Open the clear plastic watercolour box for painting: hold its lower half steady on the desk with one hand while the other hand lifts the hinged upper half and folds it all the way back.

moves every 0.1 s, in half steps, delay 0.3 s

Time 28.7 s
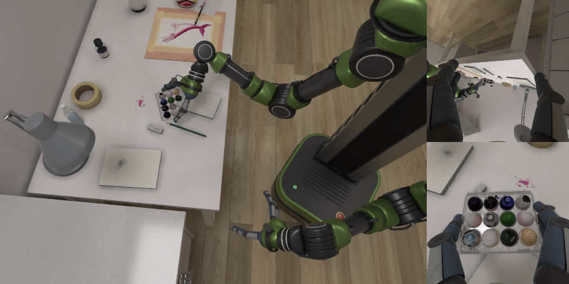C566 R455732386432571480466494594121t500431646i512568647m488571646e562723383 L525727284459566563427518434126t500575645i512426647m488426647e638715287

R578502389498486501500 L493496507494514502500
R578508389499486498500i500482503m500472505 L493498507495516503500
R576514390499486498500 L493498507495516503500
R574520394500484500500 L493496507493514504500
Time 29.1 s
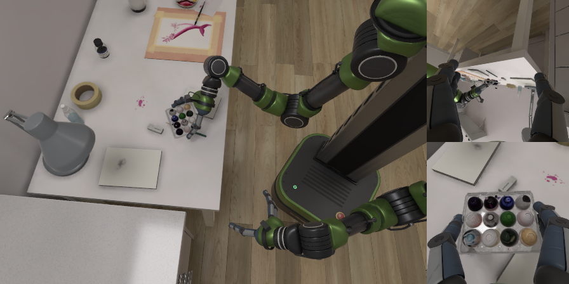C566 R469732367433571476460494591121t500431646i512568647m488571646e576728375 L523726286463569563422514439126t500575645i512426647m488426647e635714287

R567532406498482501500 L494496509493514504500
R557540422498482501500 L494496509493514504500
R540542448500484500500 L494496506493514504500
R524538470500488500500 L494496506495512503500
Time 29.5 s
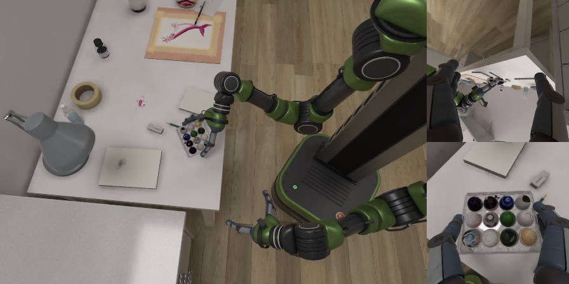C566 R479735351435571471454494588121t500431646i512567647m488571646e584730371 L522726287467570564417511445126t500575645i512426647m488426647e633712286

R513530487 L496498505497510502500
R507520496 L498498504497506502500
R503510498
hold
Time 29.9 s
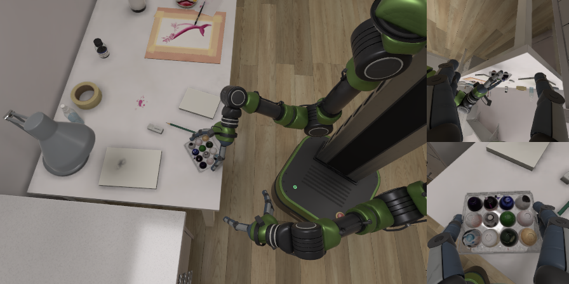C566 R486741341438571466446494584121t500431646i512567647m488571646e592731369 L521726288471571564413508451126t500575645i512426647m488426647e631711286

hold
R501500502500498500500
hold
hold
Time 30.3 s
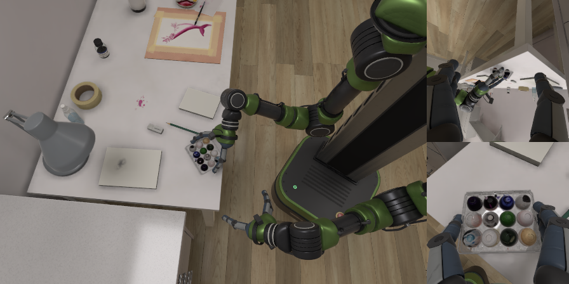C566 R486744340438571465445494583121t500431646i512567647m488571646e593731369 L520726288472572563412506453126t500575645i512426647m488426647e631710286

R503500501500500500500
Rt500517504i500488503m500479505
Rt500506502i500496501m500493502
Rt500499500i500501500m500501500
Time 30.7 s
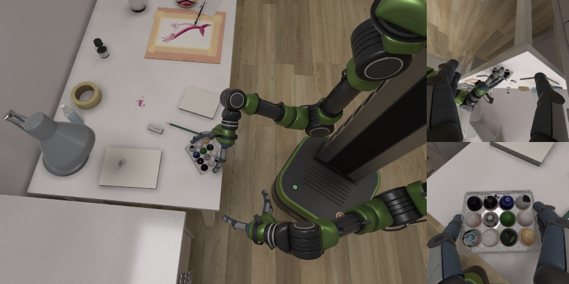C566 R486744340439570464445495583121t500431646i512567647m488571646e592731369 L520726288472572563412506453126t500575645i512426647m488426647e631710286

Rt500498500i500502500m500502500
Rt500497500i500503500m500503500
Rt500497500i500504500m500503500
Rt500490496i500511496m500509496
Rt500489495m500507497
Rt500493496m500505497
Rt500498499i500503498m500501499
hold
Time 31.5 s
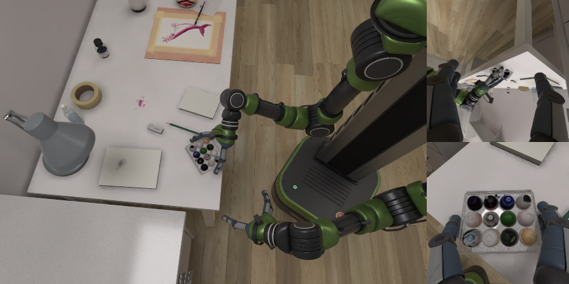C566 R487744340439571464445494583126t500422644i512576645m488578644e593731369 L520726288472572563412506453126t500575645i512426647m488426647e631710286

hold
R503494501499502498500
R508480505491510494500
R515462509482518490500
R531440518474526486500
R540428524471528485500
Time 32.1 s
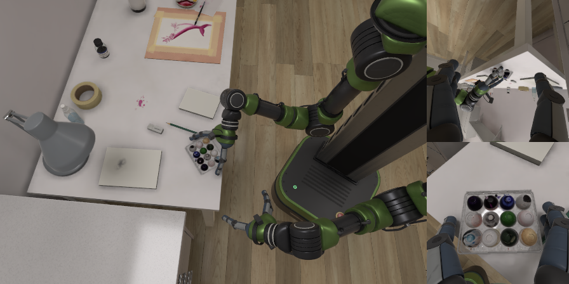C566 R487744340439571464445495583126t500418641i512581643m488581642e593731369 L520726288472572563412506453126t500575645i512426647m488426647e631710286

R536442519478522488500
R522464512
hold
hold
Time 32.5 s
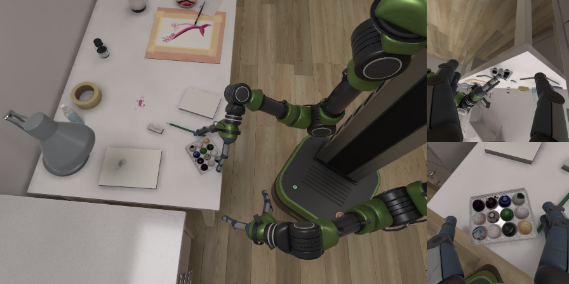C566 R490737343439571463455507589126t500418642i512581643m488581642e595731369 L520726288472572563412506453126t500575645i512426647m488426647e631710286

hold
hold
R507496503496502498500t500505503i500496502m500497502 L501498504
R509494506493506497500t500513504i500488504m500489504 L495500510
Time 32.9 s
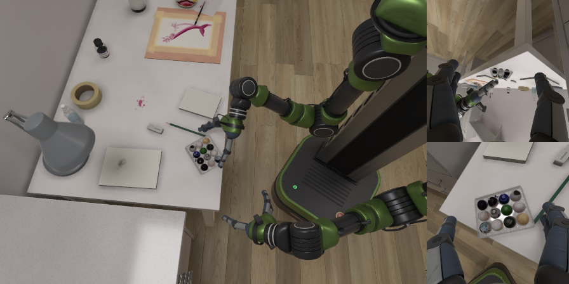C566 R492732344440570463460514591126t500418642i512581643m488581642e597731369 L520726288472572563412506453126t500575645i512426647m488426647e631710286

R514490515488512493500 L488502522
R518486520482518490500t500511502m500490503 L480506535
R524482525477524486500t500512500i500489501m500489501 L473508546
R526480526471528485500t500512500i500487500m500487500 L470510556
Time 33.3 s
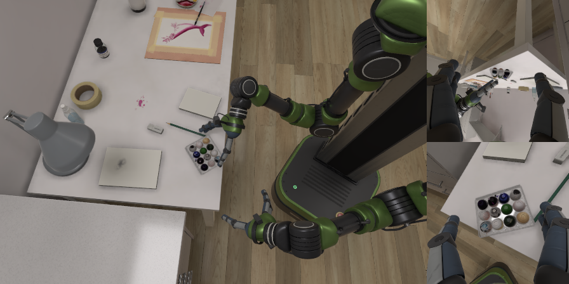C566 R493732345440570462463517591126t500428645i512572646m488573645e598731369 L519726289472572563412506453126t500575645i512426647m488426647e630710287

R526482526469530482500t500511500i500488500m500488500 L464510559
R523484524469530482500t500511500i500489500m500488500 L464510562
R520486520469532482500t500512500i500488500m500488500 L463512560
R518488517467532483500t500511500i500488500m500488500 L464512562
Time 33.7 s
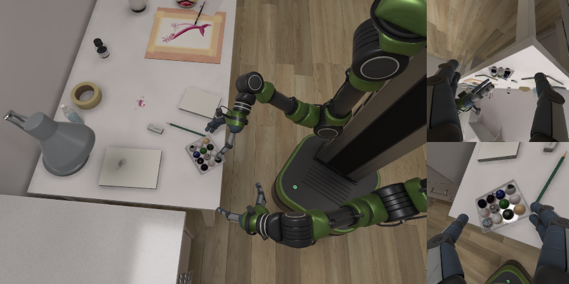C566 R496730348440570461475530592104t500440646i512560647m488561647e601731368 L515728296472572563412507454126t500575645i512426647m488426647e628709289

R517492515467532483500t500511500i500488500m500488500 L464512562
R513494513467532483500t500511500i500488500m500488500 L464512562
R512496511467532483500t500512500i500488500m500488500 L462512563
R508500509467532483500t500503500i500497500m500497500 L463514560
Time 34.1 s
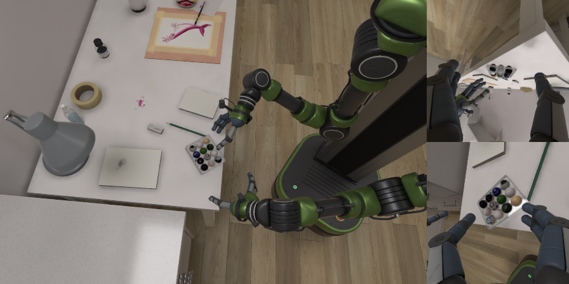C566 R499728351440569459497549587075t500454646i512546647m488546646e609730365 L508730307472572563412507454126t500575645i512426647m488426647e623706293

R507504507469532482500t500512498i500490499m500490499 L463514560
R506506506469532482500t500501500i500499500m500499500 L464516559
R505508504469532482500t500512498i500491499m500491499 L466518561
R504510502467532483500t500498500i500499500m500499500 L466522558
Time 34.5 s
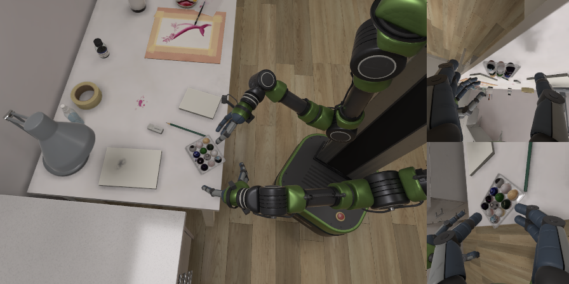C566 R500728353440568458514561578057t500463646i512537647m488537647e613729363 L503732315472572564412507454126t500575645i512426647m488426647e620703296

R503514501467532483500t500498500 L466526558
R500518500467530483500 L468534554
R499518498470528484500t500498501 L474536548
R499518498474526486500 L479536540
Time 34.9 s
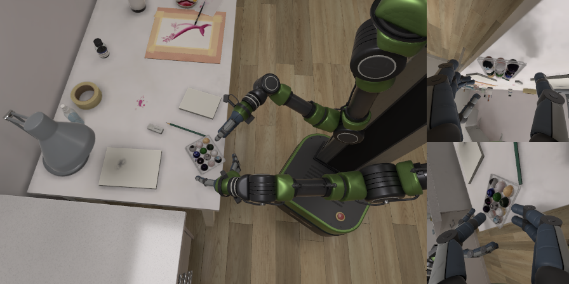C566 R501729353439566457533571562045t500470645i512531646m488531646e618728361 L497736324472572564412507454126t500575645i512426647m488426647e615698300

R499514498481520489500 L486530530
R502510499486516493500 L491520520500498500500
L497510509
R503502501
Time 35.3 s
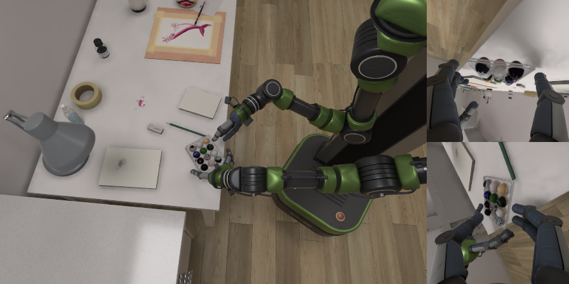C566 R500732353438565455549576542049t500466646i512532646m488532646e624727360 L492742332472572564412507454126t500575645i512426647m488426647e609690305

L501500502
hold
hold
hold
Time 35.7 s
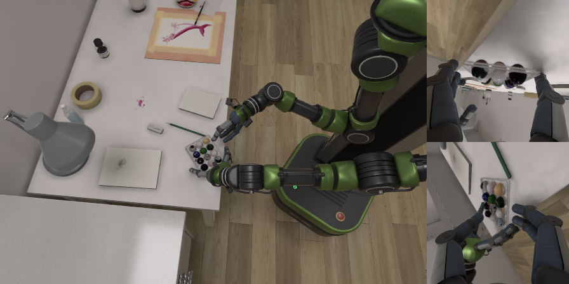C566 R500733353437564456552577538049t500466646i512532646m488532646e626726360 L491744334472572563412507453126t500575645i512426647m488426647e608688305

Lt500497499i500502499m500497499
Li500504500
L503498501t500495500i500504500
Lt500491501i500507501
Lt500489501i500507501
Lt500489501i500507501
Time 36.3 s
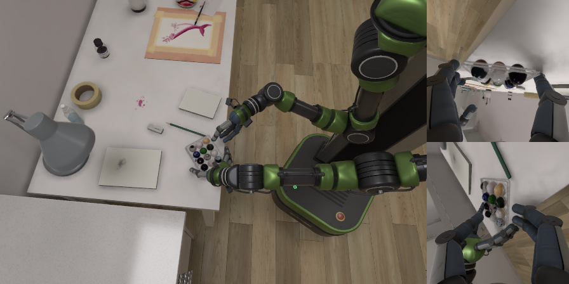C566 R500733353437564456552577538049t500466646i512532646m488532646e626726360 L491744334472572563412507453126t500572645i512429646m488424646e608688305

Lt500490500i500507500
Li500506500
Lt500494499i500506499
Lt500492499i500508500
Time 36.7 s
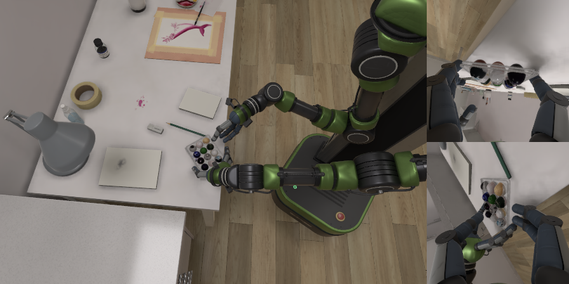C566 R500733353437564456552577538049t500466646i512532646m488532646e626726360 L491744334472572563412507453114t500561646i512436647m488423646e608688305

Lt500489499i500509501
Lt500487499i500509501
Lt500487500
Lt500488501
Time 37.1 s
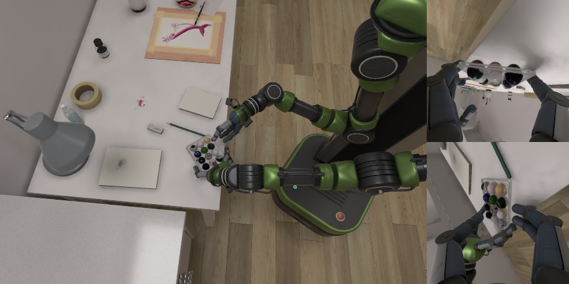C566 R500733353437564456552577538049t500466646i512532646m488532646e626726360 L491744334472572563412507453110t500558645i512438646m488423646e608688305

Lt500492502i500509502
Lt500498501i500504501
Lt500505499i500499500
Lt500506499i500498500
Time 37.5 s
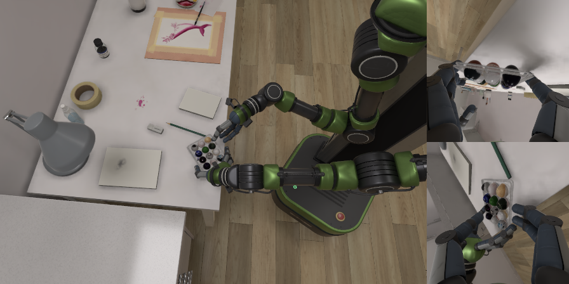C566 R500733353437564456552577538049t500466646i512532646m488532646e626726360 L491744334472572563412507453107t500553644i512434645m488423646e608688305

Lt500506499i500496500
Lt500505500i500495500
Lt500516500i500494501m500501501
Lt500513501i500499501m500502501
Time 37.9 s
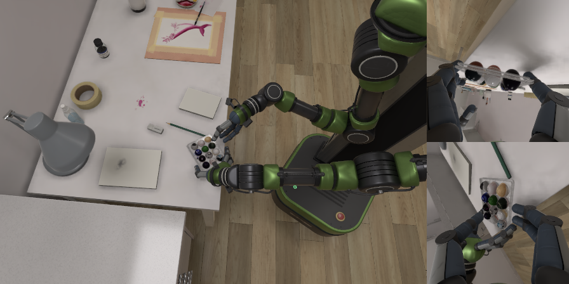C566 R500733353437564456552577538049t500466646i512532646m488532646e626726360 L491744334472572563412507453110t500556644i512434645m488423646e608688305

Lt500509501i500502501
Lt500501501
Lm500501500
L503494501m500503500
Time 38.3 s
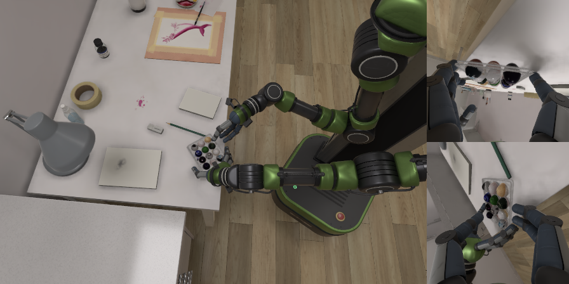C566 R500733353437564456552577538049t500466646i512532646m488532646e626726360 L491744334472572563412507453125t500568645i512428646m488424646e608688305

L503492501m500505500
Li500501501m500506500
hold
hold
hold
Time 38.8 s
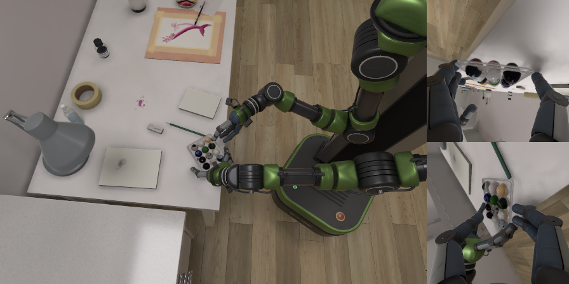C566 R500733353437564456552577538049t500466646i512532646m488532646e626726360 L491743334472572563412507453122t500569646i512431646m488429647e608688305

Lt500490500i500507500m500495499
hold
Lt500490500i500507500
Lt500493500i500507500m500495500
Lt500494500i500508500m500496500
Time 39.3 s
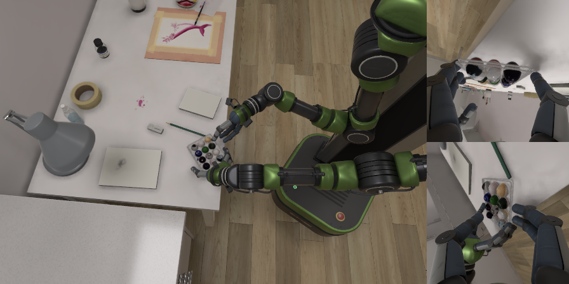C566 R500733353437564456552577538049t500466646i512532646m488532646e626726360 L491743334472572563412507453115t500565646i512435647m488430647e608688305

Lt500491499i500509500m500496499
Lt500488499
Lt500486499
Lt500486500
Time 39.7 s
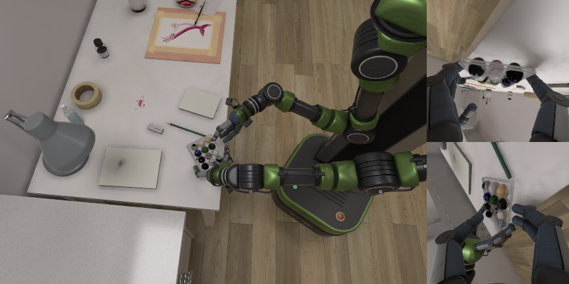C566 R500733353437564456552577538049t500466646i512532646m488532646e626726360 L491743334472572563412507453110t500558645i512439646m488424646e608688305

Lt500487501
Lt500489503
hold
hold
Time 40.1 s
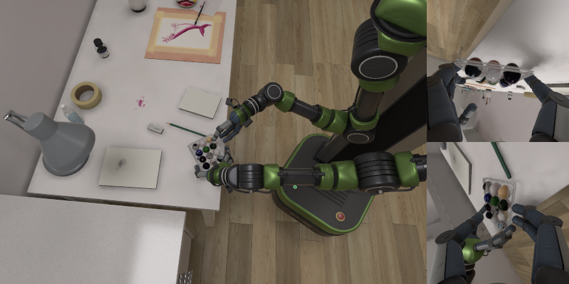C566 R500733353437564456552577538049t500466646i512532646m488532646e626726360 L491743334472572563412507453107t500553644i512435645m488423645e608688305

hold
R498504497500506500500
R495510492500512500500
R492512491500512500500
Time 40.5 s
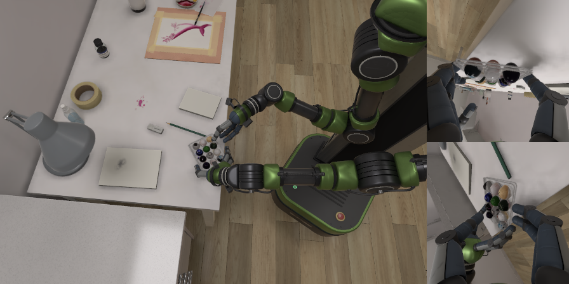C566 R500733353437564456552577538049t500466646i512532646m488532646e626726360 L491743334472572563412507453107t500552646i512434644m488423645e608688305

R490508492
R488504493
R487502492
R488500493
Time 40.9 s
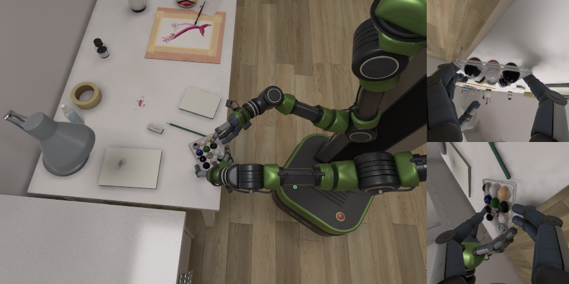C566 R499735352435564459554577535049t500466646i512532646m488532646e628726362 L491743334472572563412507453107t500552646i512434644m488423645e608688305

R488502493
R491502494
R491504494i500499501
Rm500500501
